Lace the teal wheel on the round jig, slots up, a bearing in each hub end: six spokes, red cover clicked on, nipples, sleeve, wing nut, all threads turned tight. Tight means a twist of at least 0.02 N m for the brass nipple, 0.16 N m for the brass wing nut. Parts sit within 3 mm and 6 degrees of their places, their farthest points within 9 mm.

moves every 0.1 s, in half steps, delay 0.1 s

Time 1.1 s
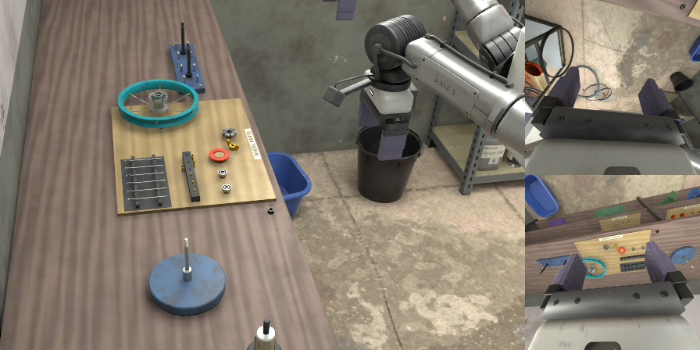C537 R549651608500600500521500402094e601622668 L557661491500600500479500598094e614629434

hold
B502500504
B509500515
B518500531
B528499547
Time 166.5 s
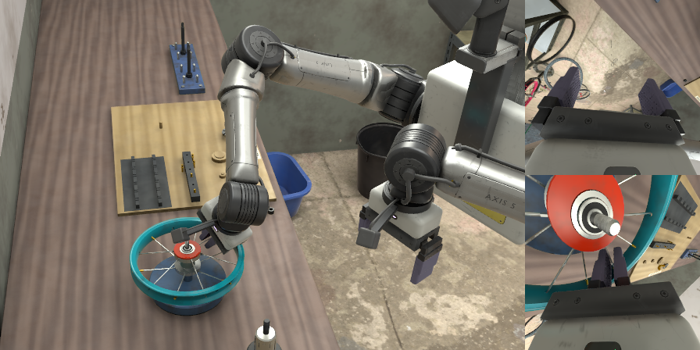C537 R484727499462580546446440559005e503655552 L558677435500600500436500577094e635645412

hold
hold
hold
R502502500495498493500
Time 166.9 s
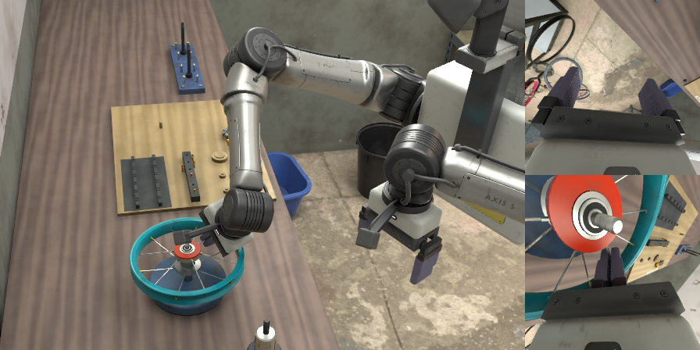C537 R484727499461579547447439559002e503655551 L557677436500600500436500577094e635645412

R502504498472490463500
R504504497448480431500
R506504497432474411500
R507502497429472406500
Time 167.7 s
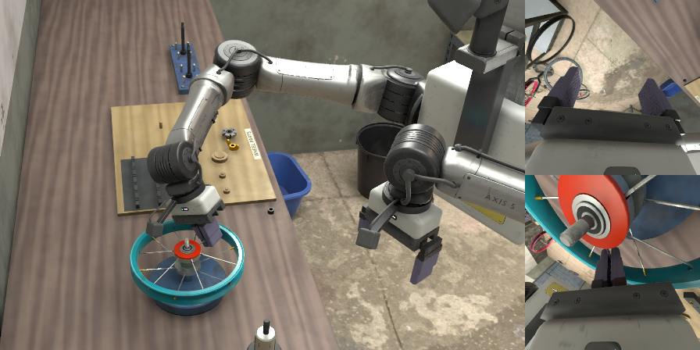C537 R486727497551583478427555540002e493680583 L557677436500600500436500577094e635645412

R500500500503502504500
R498504502525510532500
R498502500549518562500
R494502503563524582500e518404435
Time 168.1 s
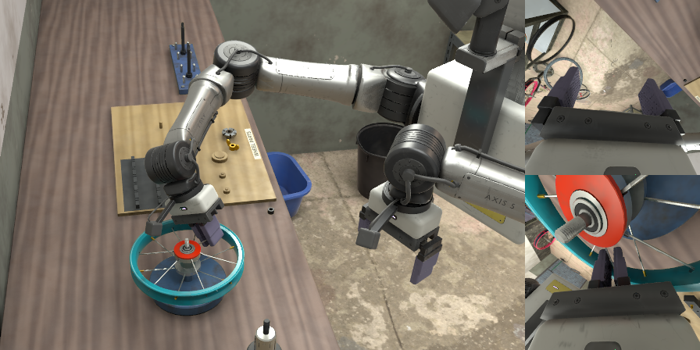C537 R486728498526596494420525554008e493674581 L557677436500600500436500577094e635644412

R493498503571526592500
R491498506571526594500
R493496503563524583500
R494494503550520568492
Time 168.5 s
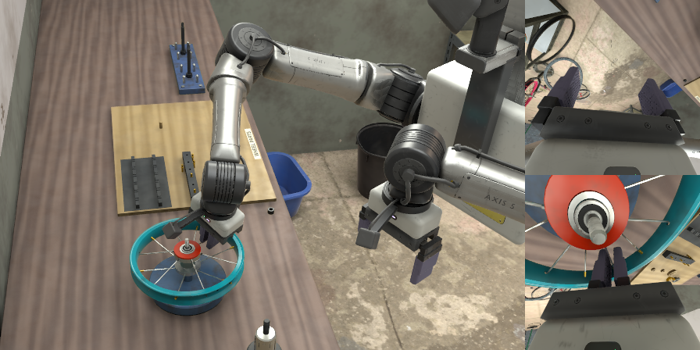C537 R485728499470587539438452562008e500657559 L558677435500600500436500577094e635645412

R496496503530512539500
R500498502511504516500
hold
R500500500497498494500
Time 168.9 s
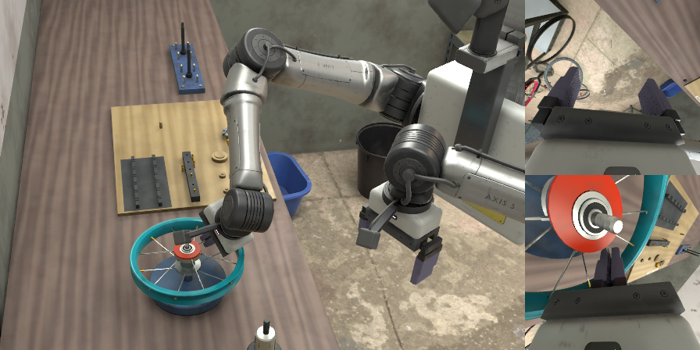C537 R484727499461579547447439559002e503656551 L557677436500600500436500577094e635645412

R502504500474488462500e480508557
R506506497447480429500
R506504497431474409500
R507502497429472406500
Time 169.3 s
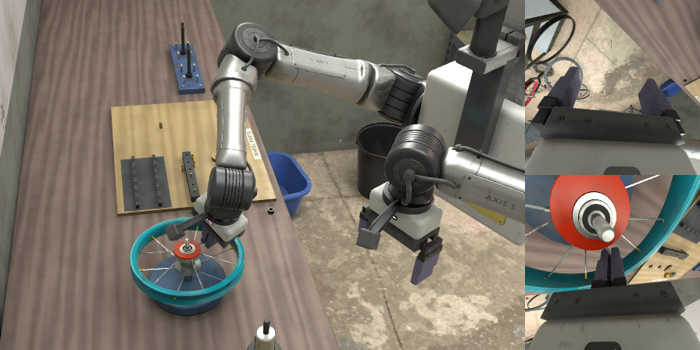C537 R485728498495598517424485563002e497662569 L557677436500600500436500577094e635645412

R509500494426472404500
R509498496429474410510
R504498499449482435507
R502498500471490465500
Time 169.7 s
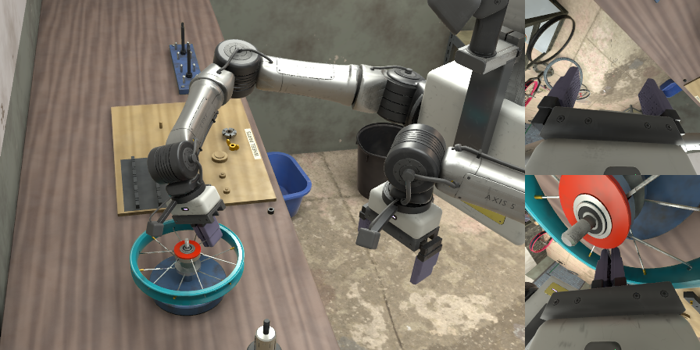C537 R486727497553582477428558538004e493680583 L557677436500600500436500577094e635645412

R502500500489496486500
hold
hold
hold
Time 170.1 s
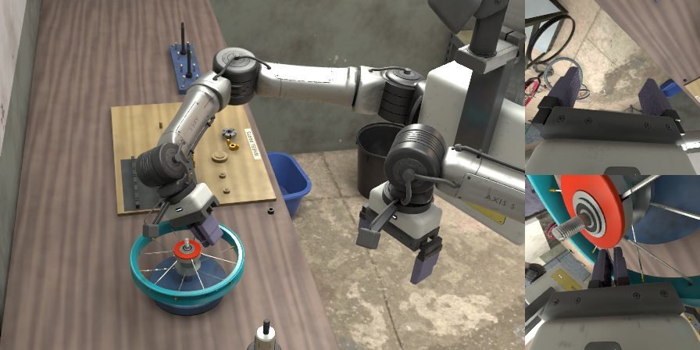C537 R487727497556579475430561535008e493682584 L557677436500600500436500577094e635645412

hold
hold
R498502500522508528500e505456493
R496504503546518560500
R494500501561524582500
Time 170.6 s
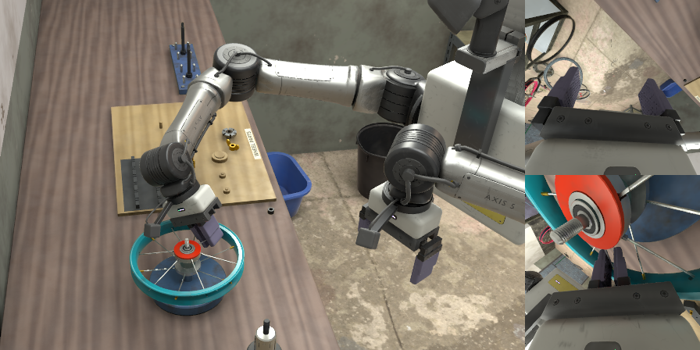C537 R486728498538591486422540548008e493674581 L557677436500600500436500577094e635645412

R493502503568526589500
R493498505568526589500
R493496505563524583500
R494496503552520569500
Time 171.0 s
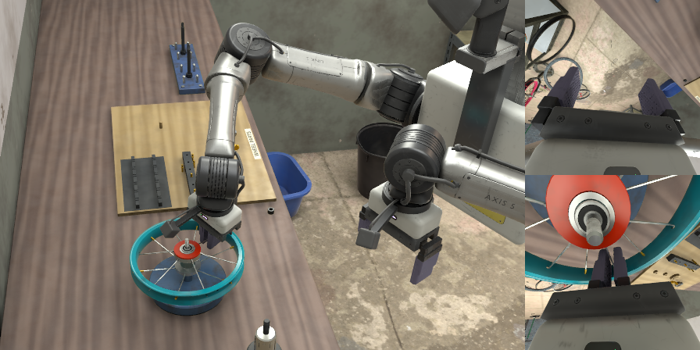C537 R485728499480594529431466563008e499658562 L557677436500600500436500577094e635645412

R496496503539514554492e534472414
R498496502522508530500
hold
hold
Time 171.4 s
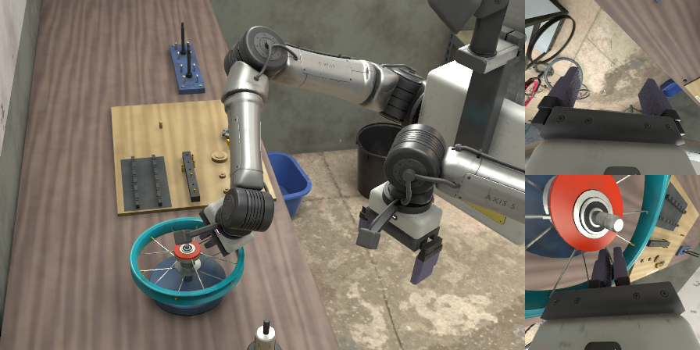C537 R484727499461579547447439559003e504654551 L557677436500600500436500577094e635645412

hold
hold
R500502500497500493500
R502504500472490463500
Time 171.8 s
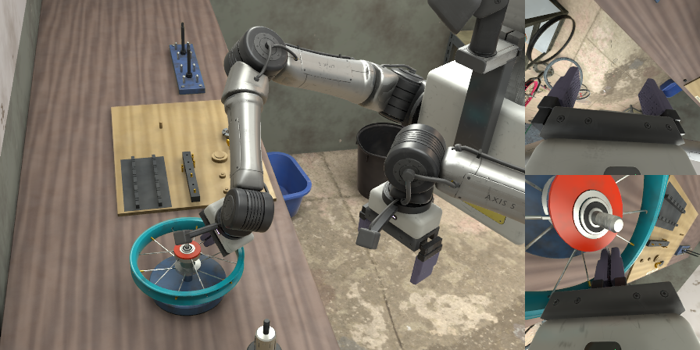C537 R485727499465582545444443560002e503655551 L558677435500600500436500577094e635645412

R504506497448480431500
R506504497432474411500
R507502497429472406500
R509500494426472404500
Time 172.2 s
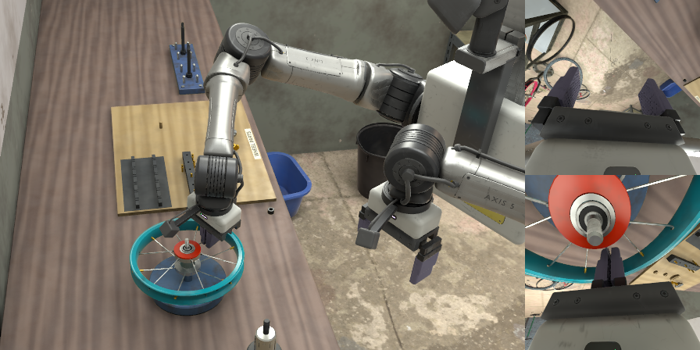C537 R486728498510599505420505559002e495666574 L557677436500600500436500577094e635645412

R507500497429474410510
R504498499449482437507e490568534
R502498500474492468500
R502502500503502504500
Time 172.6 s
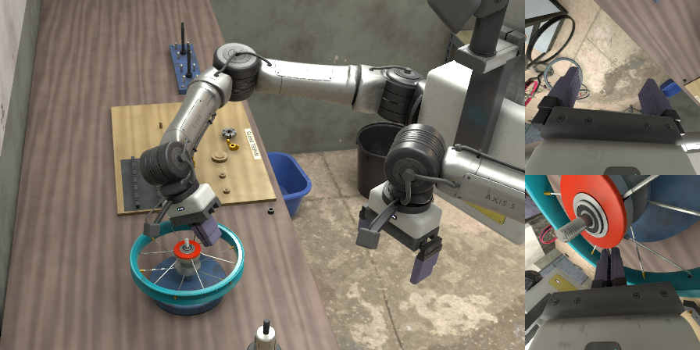C537 R486727497554581476428559537007e493680583 L557677436500600500436500577094e635644412

R498504500525510532500
R496502501549518562500
R493502503563524582500
R493498503571526592500e530400404
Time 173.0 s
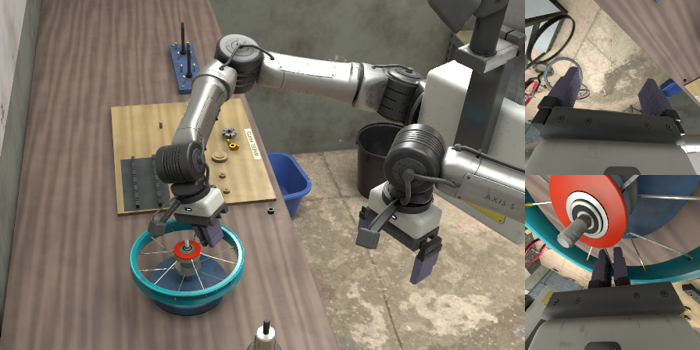C537 R486728498510599505420505560008e494668577 L557677436500600500436500577094e635645412

R493498505571526592500
R495494505563524583500
R496494503550520568492
R496496503530512541500
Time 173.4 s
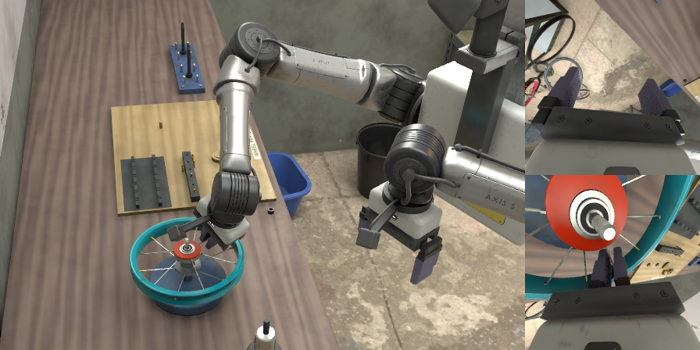C537 R485727499467584542442446561008e502655554 L558677435500600500436500577094e635645412

hold
R498500502
R500500500497498494500
R504504497472490463500
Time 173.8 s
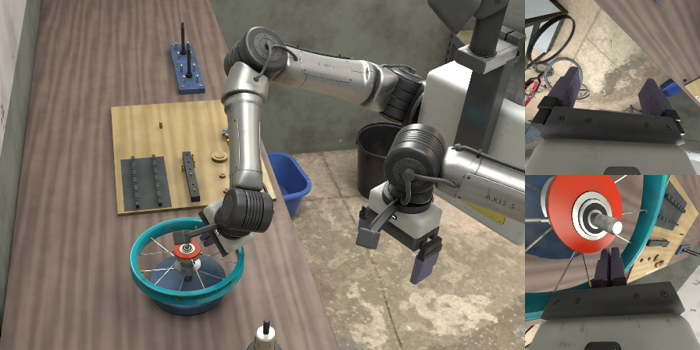C537 R485727499464582545444442560002e503655551 L558677436500600500436500577094e635645412

R506506497447480429500
R504504499431474409500e455556635
R507502497427472406500
R509500494426472404500
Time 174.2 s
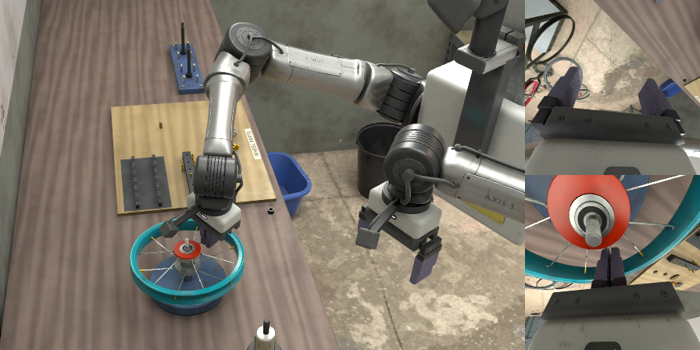C537 R486728498511599505420506559002e495665574 L557677436500600500436500577094e635645412

R507498497429474410510
R504498499449482437507
R502498500474492468500
R502502500503502506500
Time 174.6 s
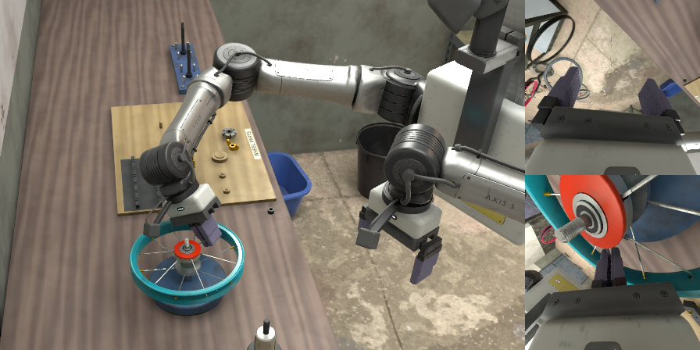C537 R487727497554581476428559537009e493680583 L557677436500600500436500577094e635645412

R498502500528512537500
R496502501551518565500e513416461
R493502503565524583500
R493500503571528592500
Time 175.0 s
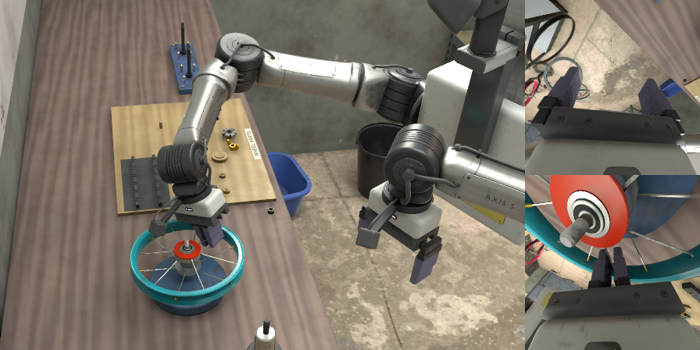C537 R486728498508599507420502560008e495667576 L557677436500600500436500577094e635645412

R493496505569528593500
R495494505558522578500e534456392
R496496503544516559492e524490416
R496498503527510533500
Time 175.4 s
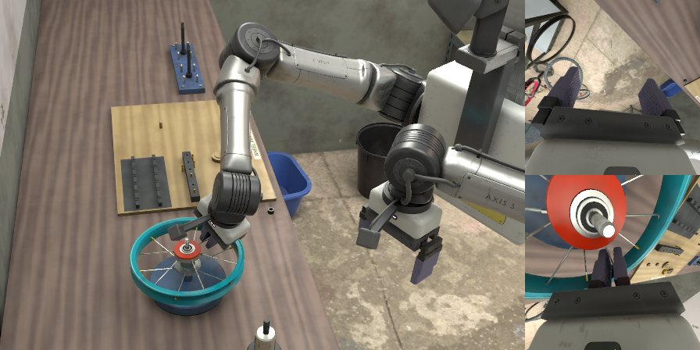C537 R485728499465583544443444560008e501657555 L557677435500600500436500577094e635645412

R498500502514504518500
R498498500505502507500
R500500500
hold
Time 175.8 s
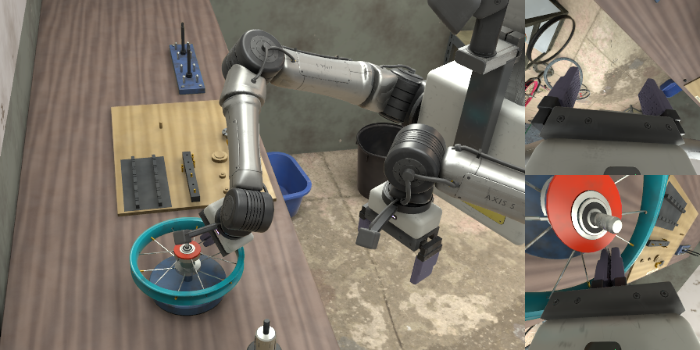C537 R484727499461579547447439559002e503657552 L557677436500600500436500577094e635645412

hold
hold
hold
R504504497472488463505
R505506495445478427500
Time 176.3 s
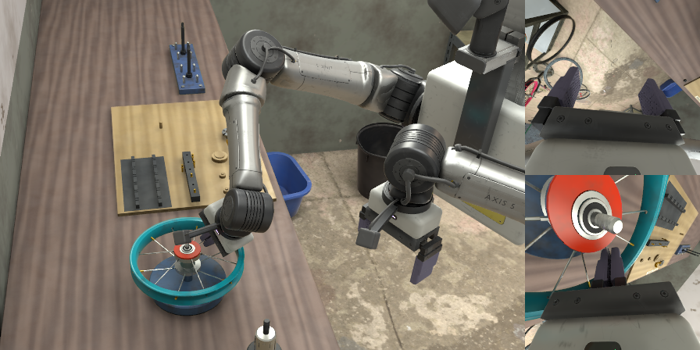C537 R485728498467585541440448561002e501658555 L558677435500600500436500577094e635645412

R504504499429474408500
R506502497429472406500
R509500494426472404500
R509498494429474410500
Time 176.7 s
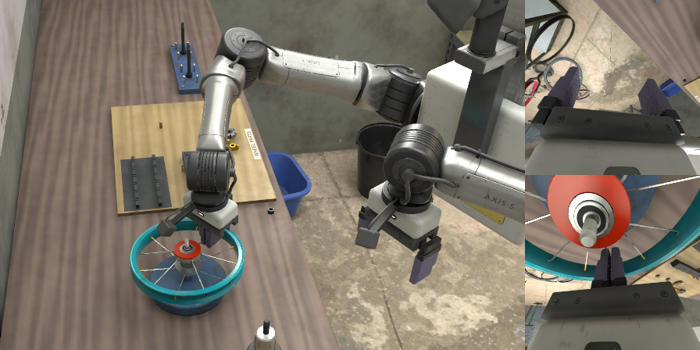C537 R486728498519598499419516556003e494673579 L557677436500600500436500577094e635645412

R504496497449482435500
R500496500471490465500
R502498500489496488505
R502500500497500496500
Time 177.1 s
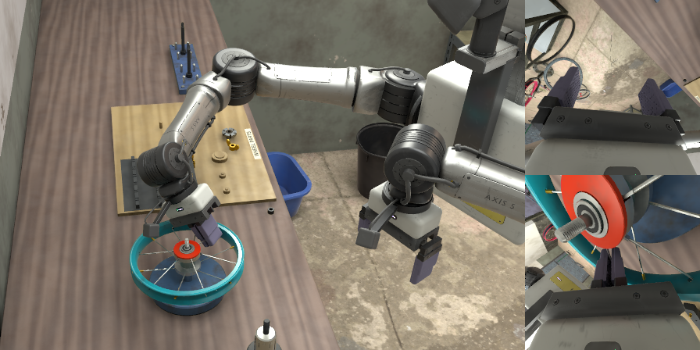C537 R487727497556579475429561536003e492683584 L557677436500600500436500577094e635645412

hold
hold
hold
hold
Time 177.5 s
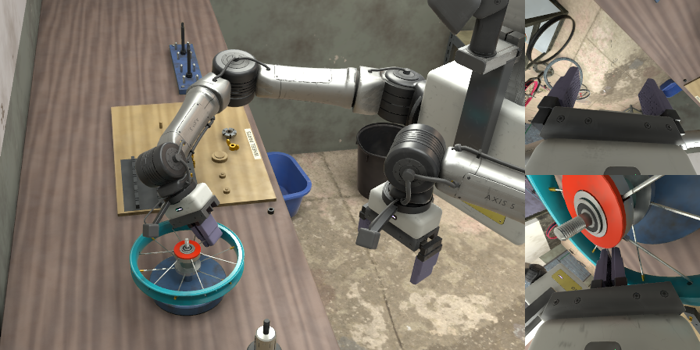C537 R487727497556579475430561536003e492683584 L557677436500600500436500577094e635645412

R498502500519506525490e502464491
R496504503538514550500
R494502503552520569500
R493502503555522573500
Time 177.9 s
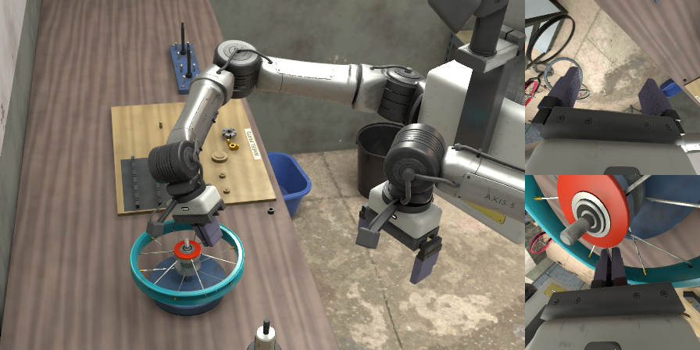C537 R486728498529595491420529552003e493673580 L557677436500600500436500577094e635645412

R494500503547518562500
R496498503533514545510
R498498502519508523508
hold
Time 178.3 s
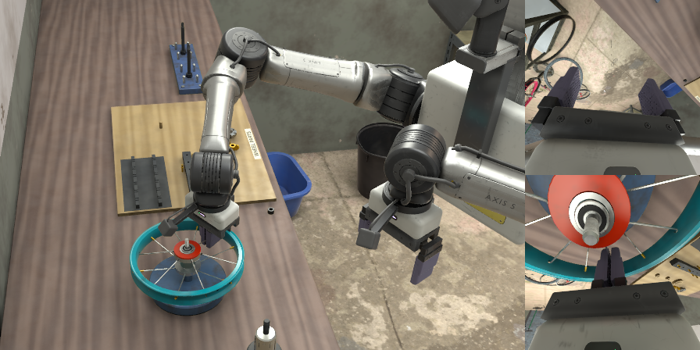C537 R485728498496599515423487563002e496664571 L557677436500600500436500577094e635645412

hold
hold
hold
hold
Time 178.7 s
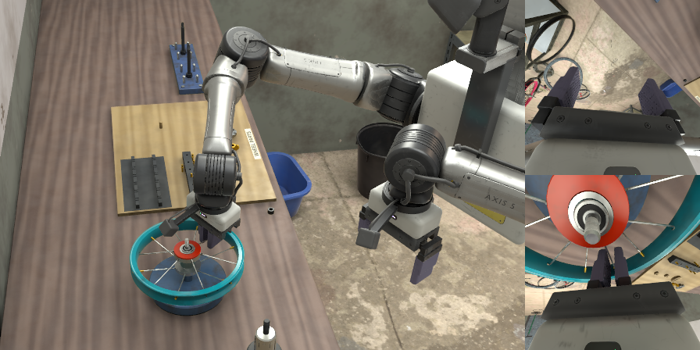C537 R485728498496599516423487563010e496664570 L557677436500600500436500577094e635645412

hold
R500496500
R500488498500498500500e504488497
R498476500500496500500
R494466509502488498500
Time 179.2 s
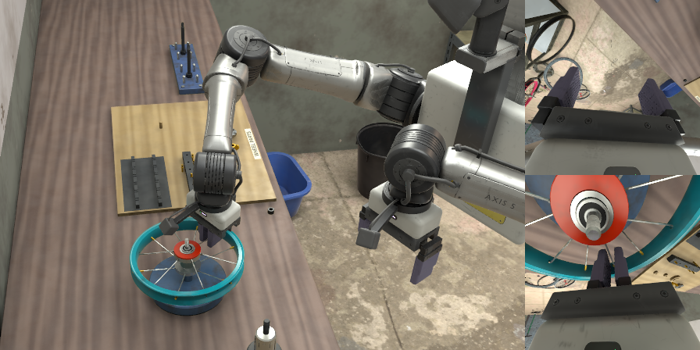C537 R485725498496599515422487562010e496662570 L557677436500600500436500577094e635645412

R488462541505466493500
R480464575508444490500
R477472600512432489500
R475484611514428489500
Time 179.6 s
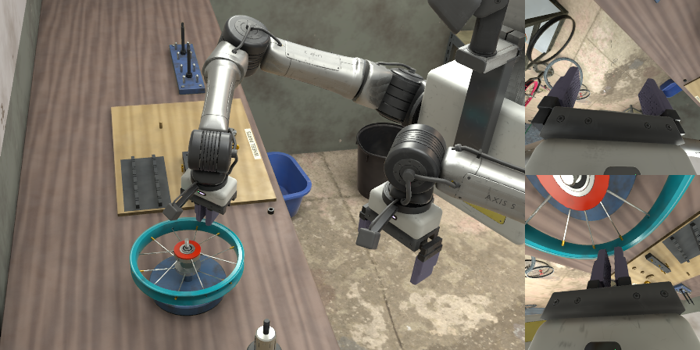C537 R482718511495598519406489531010e496661582 L557677436500600500436500577094e635645412

R474498615517426491500e506508595
R470510618517426493500e510512596
R469520622518426497500e515520599
R469526622518428499500
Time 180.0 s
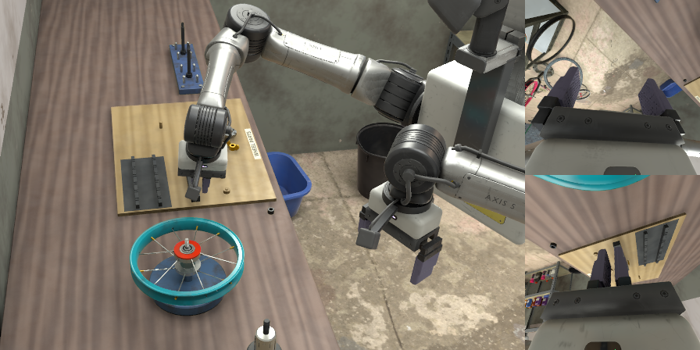C537 R475720539486595527404494472010e498664603 L557677436500600500436500577094e635645412

R470528620518430500500
R471528612518434500500
R472524597515442503500
R477520580511452504500
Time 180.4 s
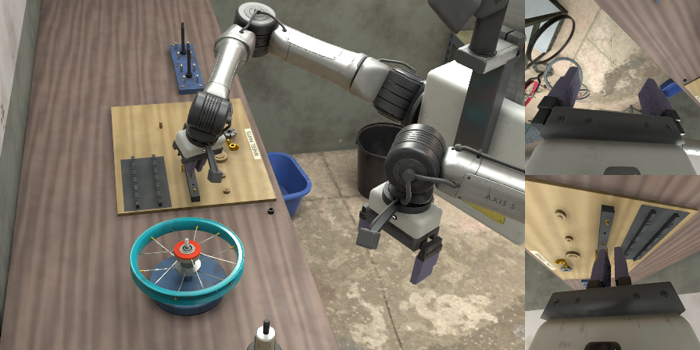C537 R469725561472592528426498433010e504672624 L557677436500600500436500577094e635645412

R483514558509464504500
R488510541507474503500
R492506524504486501500
R496504511502494502500
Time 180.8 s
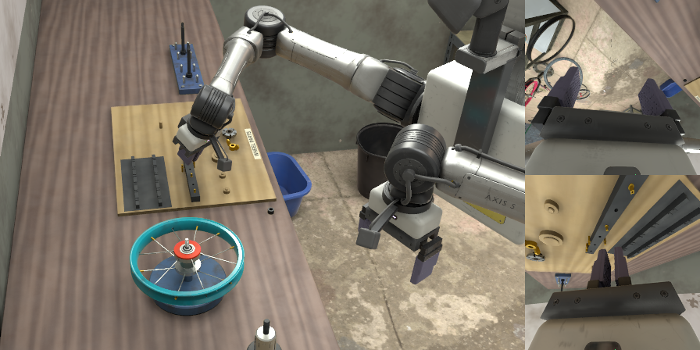C537 R467727569466590527437500422010e509678633 L557677436500600500436500577094e635645412

R498500502500498500500
R500500500
hold
hold
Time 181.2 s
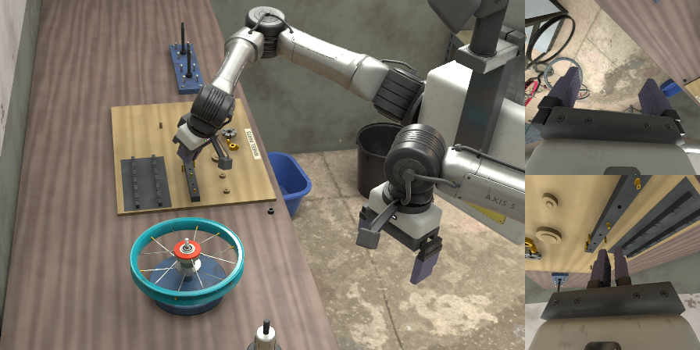C537 R466727569466590526438500422010e509678633 L557677436500600500436500577094e635645412

hold
R500504500503500504500
R500510500505500507500
R500522498511500514500
R500530498516500519500
R500534500514500518500
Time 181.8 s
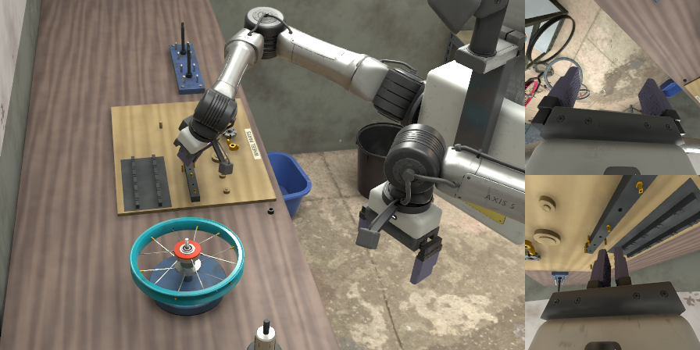C537 R466731569460586531438500421010e508678631 L557677436500600500436500577094e635645412

R500532500508500511500
R500522500
R500512500502500502500e498510500
Re501512504
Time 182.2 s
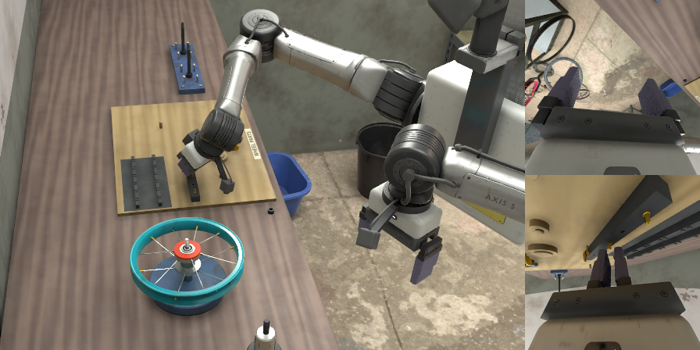C537 R466736569454581536438500422010e507679629 L557677436500600500436500577094e635645412

hold
hold
hold
R500500500500500500490
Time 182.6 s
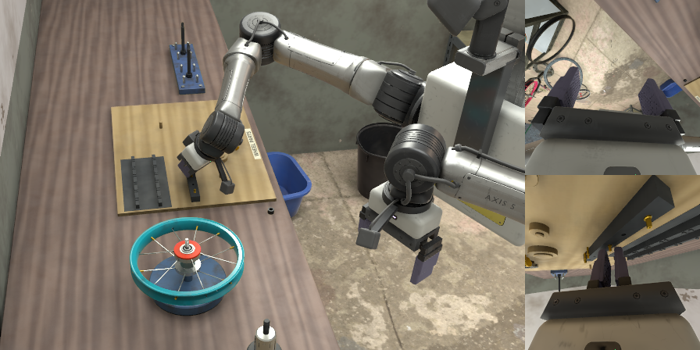C537 R466736569454581536438500421010e507680629 L557677436500600500436500577094e635645412

hold
hold
hold
hold
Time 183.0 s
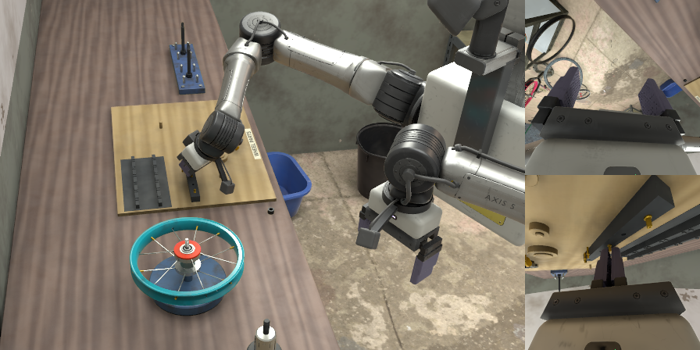C537 R466736569454581536438500421003e507680629 L557677436500600500436500577094e635645412

hold
R500494500
R500486498
R499474496497502496500
R500468490492504489500
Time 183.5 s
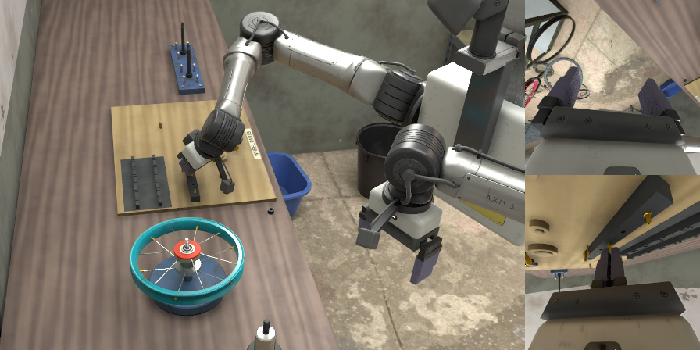C537 R466735569454581536438500422002e507680630 L557677436500600500436500577094e635645412

R498472470477510474500
R498484449461516457500
R496492436451520448500
R496494429447520447500
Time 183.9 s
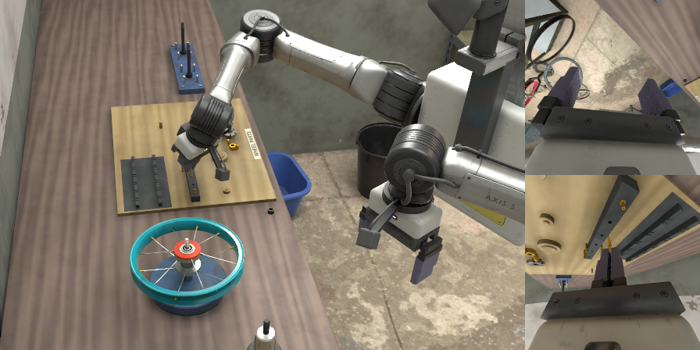C537 R466730561477595522431500427002e505678627 L557677436500600500436500577094e635645412

R496500427445520449500e488500480
R495504423441520450500e488504480
R495508422440520453500e488512480
R493512420438522455500e488522480
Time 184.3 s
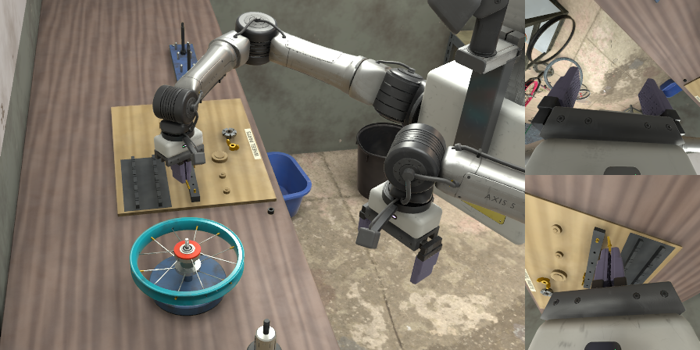C537 R465730546513598483421500438002e503679622 L557677436500600500436500577094e635645412

R490512418437522457500
R488510419435522460500
R489508421434520462500
R489506425434520466500
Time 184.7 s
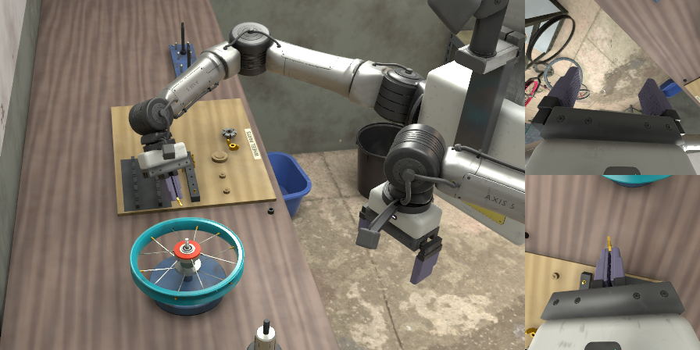C537 R463732527535568435412500453002e500686617 L557677436500600500436500577094e635645412

R490506437446516474500
R494506450460512483500
R499504465478508490500
R502504479491504496500
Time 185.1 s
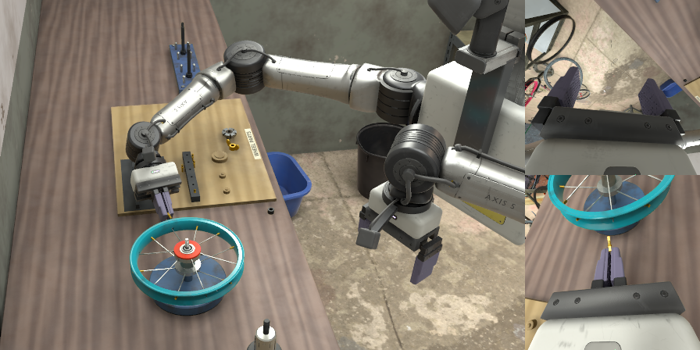C537 R461732516535540416408500461002e499694614 L557677436500600500436500577094e635645412

R504502489
R505502493
R503502495500500500500
hold
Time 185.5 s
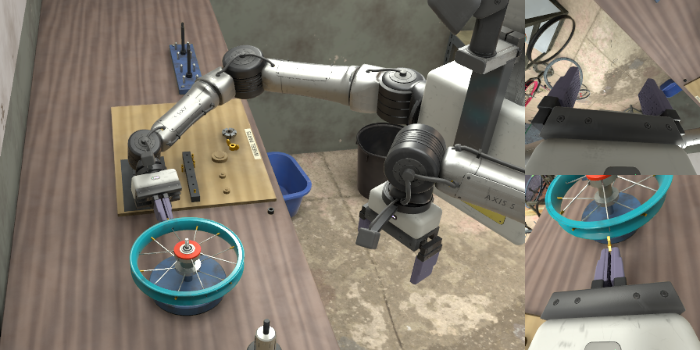C537 R462733514535539415408500462002e498695613 L557677436500600500436500577094e635645412

hold
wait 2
R500500498
R499500494
R500500492
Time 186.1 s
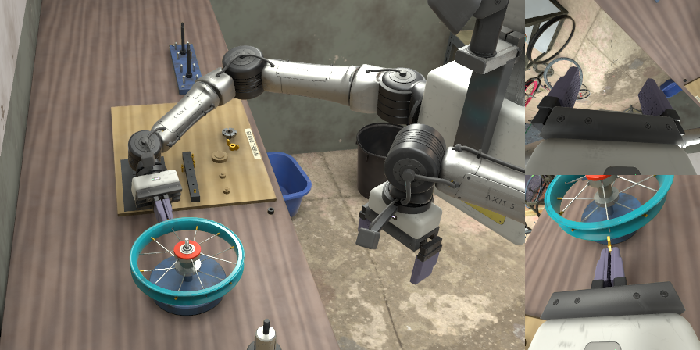C537 R462733514535539415408500462002e498695612 L557677436500600500436500577094e635645412

R500502492
R501500494
R501500494
R503500495
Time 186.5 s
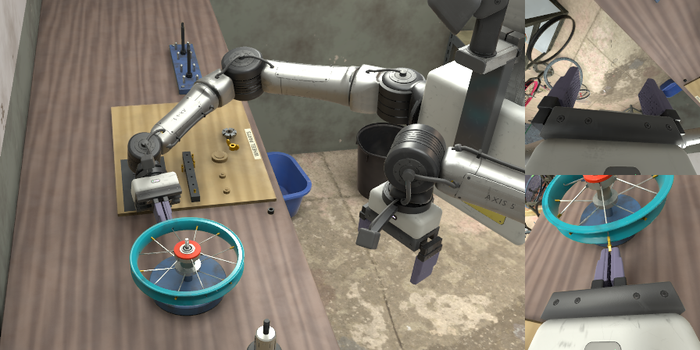C537 R462733512535539415408500462002e498695611 L557677436500600500436500577094e635645412

R503500495
hold
R502498500
R502496500
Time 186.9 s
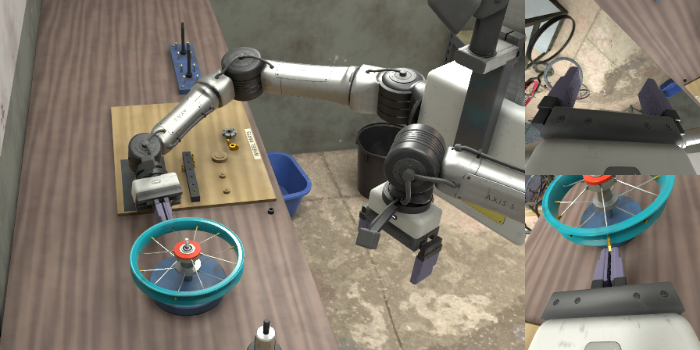C537 R462733512535539415408500462002e498695611 L557677436500600500436500577094e635645412

R502496500
hold
hold
R502498500
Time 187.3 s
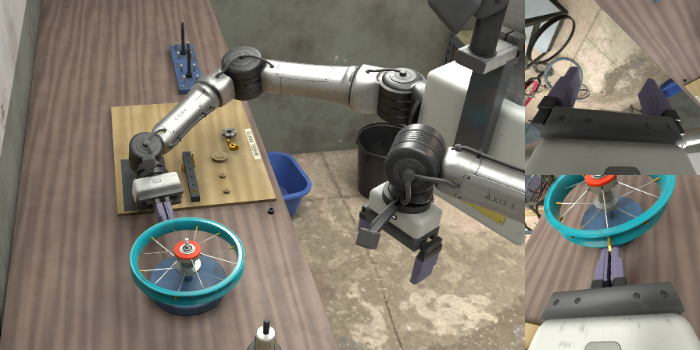C537 R462732512535539415408500462002e498695611 L557677436500600500436500577094e635645412

R501498496
R503498493
R503498493
hold
